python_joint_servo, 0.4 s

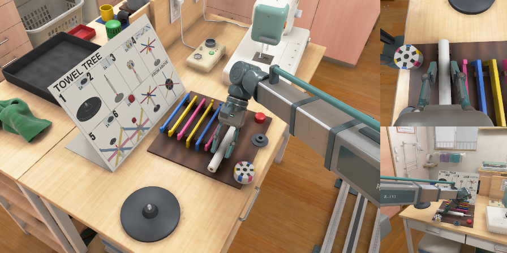R joints 35 75 99 125 30 -101 50, 578 -235 42, -5 64 -77, 100 7 0, 32. Torso joints 706. Camera 360 331 808, 33 -58 -74, -87 -50 0
arm.servo_j([0.616, 1.304, 0.099, 0.125, 0.530, -1.765, 0.865])
arm.gripper.move(0.032)
torso.move(0.706)

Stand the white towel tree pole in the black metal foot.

arm.servo_j([0.615, 1.295, 0.100, 0.125, 0.527, -1.757, 0.859])
